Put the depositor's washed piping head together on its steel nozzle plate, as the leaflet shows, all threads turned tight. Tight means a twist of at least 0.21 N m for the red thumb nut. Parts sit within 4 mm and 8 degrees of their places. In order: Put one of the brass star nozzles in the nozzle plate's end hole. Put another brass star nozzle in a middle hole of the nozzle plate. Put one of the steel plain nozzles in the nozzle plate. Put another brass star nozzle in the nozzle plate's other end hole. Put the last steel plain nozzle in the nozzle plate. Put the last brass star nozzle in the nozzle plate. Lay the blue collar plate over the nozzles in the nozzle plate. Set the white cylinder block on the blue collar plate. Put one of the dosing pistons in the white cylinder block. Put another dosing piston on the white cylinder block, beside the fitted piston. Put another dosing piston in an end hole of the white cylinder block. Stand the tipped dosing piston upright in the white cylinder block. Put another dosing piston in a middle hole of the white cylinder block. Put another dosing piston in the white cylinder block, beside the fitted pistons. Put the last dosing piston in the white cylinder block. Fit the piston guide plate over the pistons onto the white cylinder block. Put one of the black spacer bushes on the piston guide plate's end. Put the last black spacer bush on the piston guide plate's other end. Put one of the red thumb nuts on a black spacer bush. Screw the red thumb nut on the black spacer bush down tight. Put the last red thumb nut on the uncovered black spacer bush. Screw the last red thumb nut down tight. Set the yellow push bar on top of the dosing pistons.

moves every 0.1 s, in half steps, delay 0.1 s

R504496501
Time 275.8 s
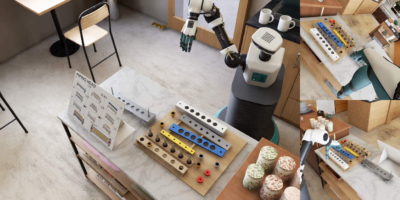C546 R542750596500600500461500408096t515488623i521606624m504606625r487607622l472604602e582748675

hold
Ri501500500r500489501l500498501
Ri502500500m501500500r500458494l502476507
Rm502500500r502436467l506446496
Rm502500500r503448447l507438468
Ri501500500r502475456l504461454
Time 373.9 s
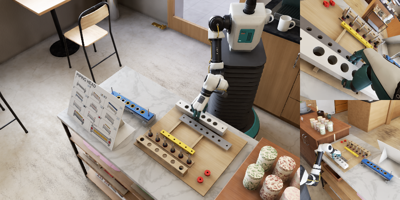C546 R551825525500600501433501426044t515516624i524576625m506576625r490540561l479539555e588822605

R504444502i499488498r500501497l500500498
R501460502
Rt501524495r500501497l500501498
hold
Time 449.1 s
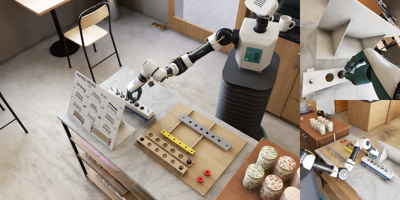C546 R458803542502600497402501479003t515537624i523555626m506557625r490543556l478542551e525796603

hold
hold
R502508501
R502520501t500511496i499493497m500495498
R503526502
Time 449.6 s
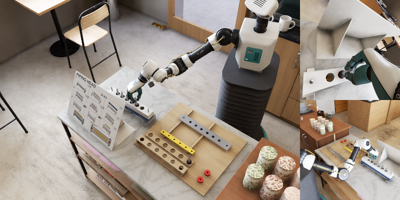C546 R458804542501600497402501478003t515537624i523555626m506557625r490543556l478542551e525797603

R503522502t500508497i499495498m500496498
R503516502t501503499i499499500m500498499
R502508501t501499500i500502501m500501500
Rt501497500i500504500m500503500
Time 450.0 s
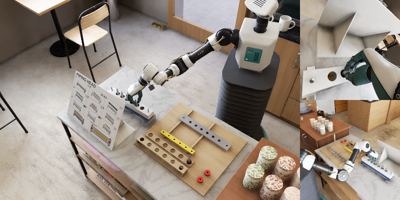C546 R458809542501600497402501478004t514536624i523554625m506557625r490543556l478542551e526798605

Rt501496500i500506500m500506500
Rt501489500i501514500m500512500r500499502l500498504
Rt500491500i500511500m500508500r500498506l500499503
R504494500t500495500i500506500m500504500r500499504l501498506
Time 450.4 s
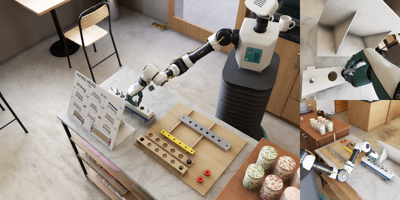C546 R458811542502600497402501479016t515531624i524562626m506563625r490543556l478541552e527799605

Rr500499503l501499504
R504494500r500500502l500500503
R504494500l500500502
Rr500500502
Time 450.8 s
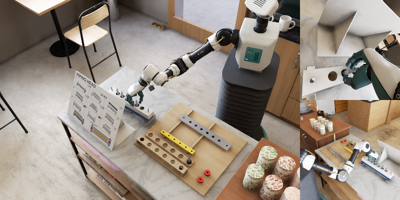C546 R458810542501600497402501478026t515526624i524568626m506567625r490541562l478539557e527799605

Rr500500502
Rr500500502l501500501
Rr500500502
R504480500t500499500i500501500m500501500
R507450497
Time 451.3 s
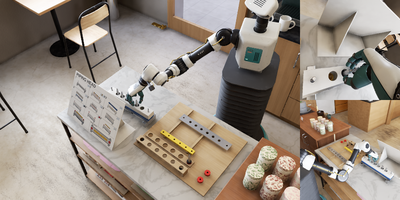C546 R459810542501600497402501479026t515526624i524568626m506567625r490541565l479539559e527799605

R521436478r500499501
R546450446500498500500
R565472420500494500500
R572488413502494501500
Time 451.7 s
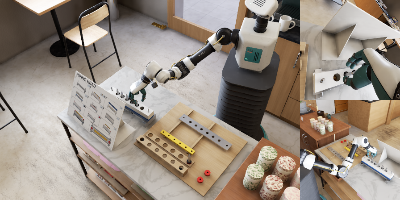C546 R465800535501600497403501477028t515525624i524569626m506568625r490540566l479539559e528798596

R573498411502496501500
R572502413502496501500
R574502414500494500500
R575502412500494500500
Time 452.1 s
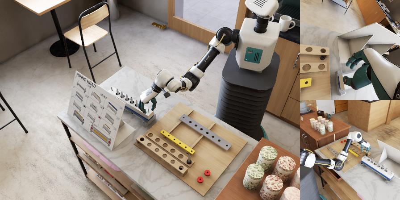C546 R479800516501600498403500474028t515525624i524569626m506568625r490540566l479539559e541801574

R573504411500496500500
R574504410502496501500
R572506413502494501500
R573506411
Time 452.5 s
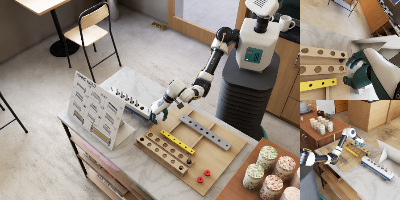C546 R494802497501600499404501471028t515525624i524569626m506568625r490540566l479539559e555800558

R573508411499496502500
R573508411499494502500
R571510415500494500500
R571510415500496500500
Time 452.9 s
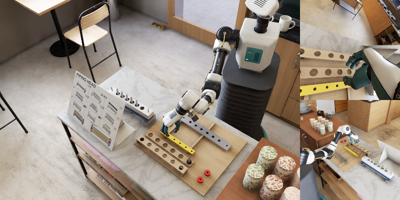C546 R509804478500600499406500467028t515525624i524569626m506568625r490540566l479539559e569795547

R572512413499496502500
R573512411499494502500
R565516423
R549524446500498500500
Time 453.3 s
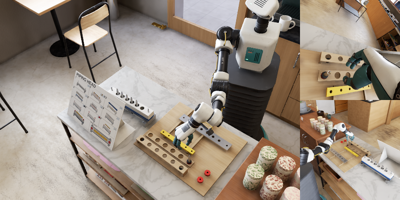C546 R523807460500600500407500464028t515525624i524569626m506568625r490540566l479539559e578785539

R529524469500498500500
R513510487
R504498498
hold
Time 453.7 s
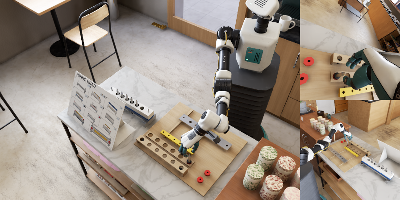C546 R528811453500600500407500463028t515525624i524569626m506568625r490540566l479539559e581780536

hold
hold
hold
R501498503
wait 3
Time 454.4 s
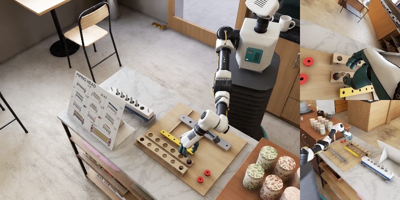C546 R528812454500600500407500463028t515525624i524569626m506568625r490540566l479539559e581780536

R505512503
R507526504
R505536503
R503534502t500505500i500494500m500495500
R502526501
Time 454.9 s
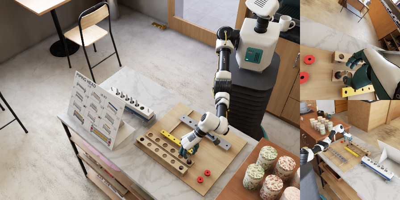C546 R529817454500600500407500463028t515525624i524569626m506568625r490540566l479539559e581782537

R503516502t500505500i500493500m500495500
R503506502t500505500i500493500m500495500
Rt500504500i500494500m500495500
Rt500504500i500493500m500495500
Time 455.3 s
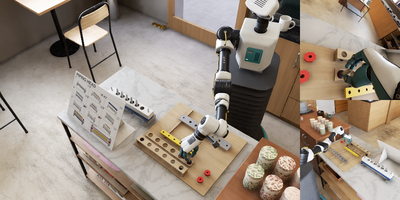C546 R529822454500600500407500463016t515531624i524561626m506563625r490540566l479539559e581784538

Rt500505500i500493500m500495500
Rt500505500i500493499m500495500
Rt500500499i500498499m500495500
Rm500495500
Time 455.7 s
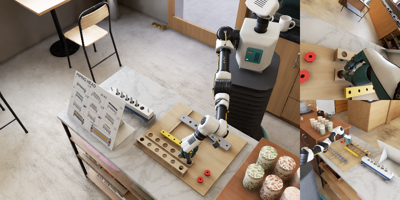C546 R529822454500600500407500463006t515534625i525555627m506556626r490540566l479539559e581784538

Rt501506498i499495498m500499499
Rt501512497i498493498m500499498r500501498l500500499
R502494501t501513497r500500497l500500497
R502488501t501511498m500497499
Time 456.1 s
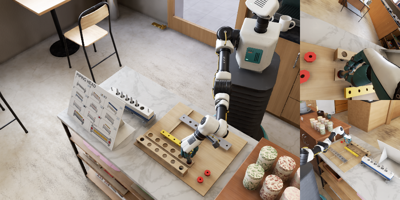C546 R529822454500600500407500463004t515534624i525553626m506555625r490540566l479539559e581784538

R502480501t502509498m500496498r500500497
R503468502i498493498r500500497l501501498
R503460502l501501498
R503452502r500500497l501501498
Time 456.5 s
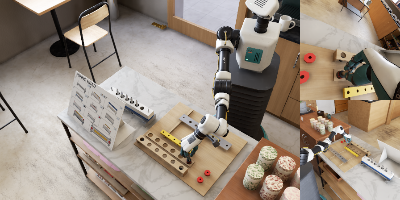C546 R529819454500600500407500463004t514535625i524554626m507555625r490540562l479540556e581783537

R503452502l500500498
R503466502
R502484501r500501498l500501498
hold
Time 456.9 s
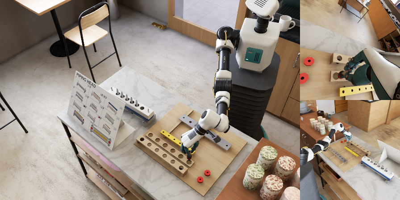C546 R529811454500600500407500463004t514535625i524554627m507555625r490540559l479540553e581780536

hold
R486488526499498502500r499501499
R465478551
R448472574500498500500
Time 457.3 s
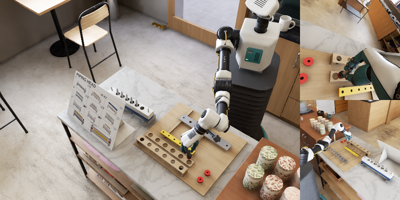C546 R528810455500600500407500462004t514535625i524554627m507555625r490541558l479541552e581782537

R440466583500498500500
R437468588500496500500t502510497i498492497r500501499l500500499
R437468588t503511497m499495498
R438468586500496500500t503512497
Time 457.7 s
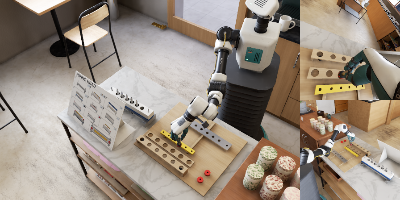C546 R515804472500600499408499460004t514535625i524554626m507555625r490542557l478541552e574792544

R437468588t503513496r500501499
R437470588499498502500i498492497
R437472588500498500500
R437470588500496500500
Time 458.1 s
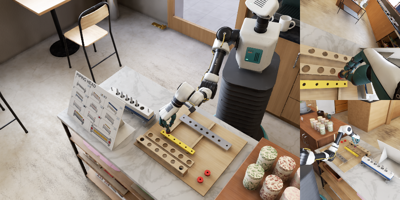C546 R501799490499600498409498459003t514536625i524554626m506555625r490543556l478541551e562798552

R437472588
R436472590499498502500
R437474588500498500500
R436474590500496500500
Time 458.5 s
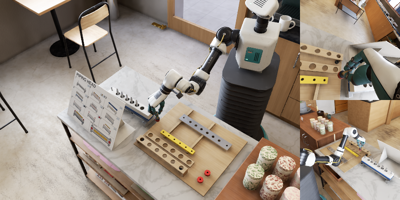C546 R488794508499600498410498457003t514536625i525553626m506555625r490543556l478541551e547800565

R437480588
R438498586499498502500
R441516581499498502500
R456532562
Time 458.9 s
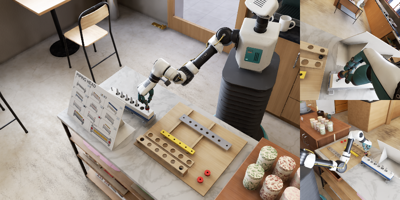C546 R474791526499600497411498455003t514536625i525553626m506555625r490543556l478541551e531797586

R473536539498498499500
R489524517
R498506506t501509498
Rt501508498i498494498m500496498
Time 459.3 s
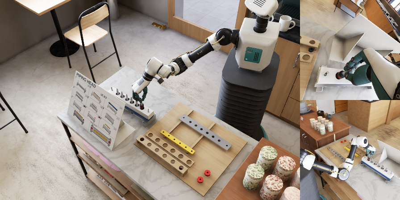C546 R466798536499600497411498453002t515537624i525552626m506555625r490543556l478541551e525796604

hold
Rr500500501
R502498501l500500501
R502502501498500499500
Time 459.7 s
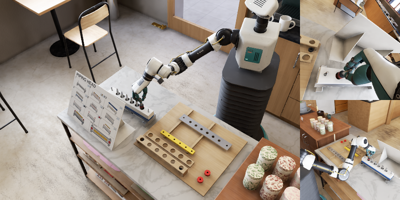C546 R466798536499600497411498454002t515536625i525553626m506555625r490543556l478541551e525796605

R503508499
R502512501
R502516501
R502516501
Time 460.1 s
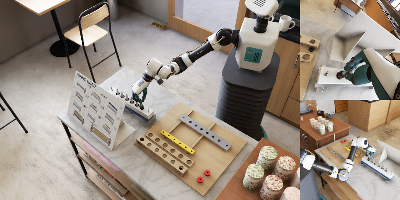C546 R466801536500600496411498454002t515536625i525553626m506555625r490543557l478541552e525796606

hold
R504500500
hold
hold
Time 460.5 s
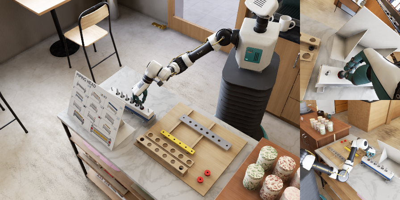C546 R466803536500600496411498454002t515536625i525553626m506555625r490543557l478541552e526797607

R502506501
R502518501
R502522501
R502520501t501506498i498495498m500497498
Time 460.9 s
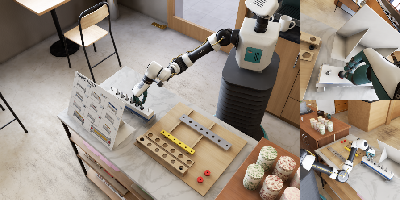C546 R466805536500600496411498454002t515536625i525553626m506555625r490543557l478541552e526798608

R503514502t500502499i499498499m500499499
R504506500t500499500i500501500m500501500
R502500501t500497500i500503500m500503500
R502498501t500495500i500506500m500505500
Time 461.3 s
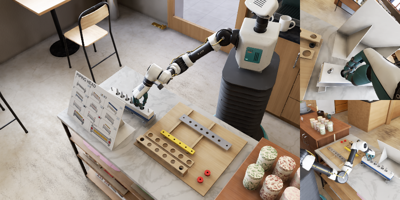C546 R466809536500600496411498454004t515535625i525554626m506555625r490543557l478541552e527800609

Rt500487500i500516499m500514500r500500502l500500502
Rt500491500i499515499m500512500r500497504l501498505
Rt500496499i499509499m501507500r500498504l500499504
R504494500t501500500r500499502
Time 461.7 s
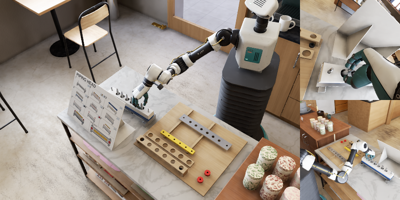C546 R466809536500600496411498454026t515525625i524567625m506567625r490542559l478541554e527800609

R519480493500498500500t500489500i500511500m500511500r500500502l500500502
R540462485500494500500t500485500i500514500m500515500r500500502
R565458475500490500500
R584468468502488501500r500500502l501500501
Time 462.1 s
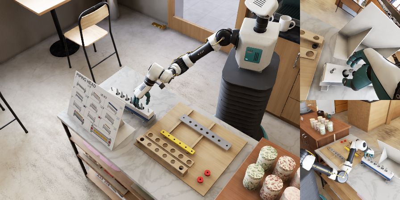C546 R470806534500600496412498452045t515517625i524578625m506577625r490541562l478540557e527800607

R596488461502488501500r500500502l501500501
R597506460502488501500r500500502
R597520460503486499500r500500502l500499501
R596528461503486499500
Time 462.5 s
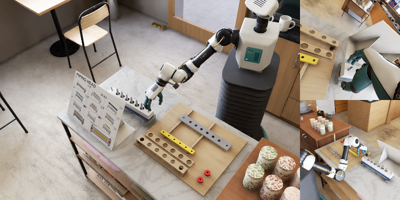C546 R488804527499600497417497445057t515510624i524583625m506584625r490541565l479540558e536808596

R595532463503486499500
R595534463501486498500
R593536462501488498500
R595538463502488501500
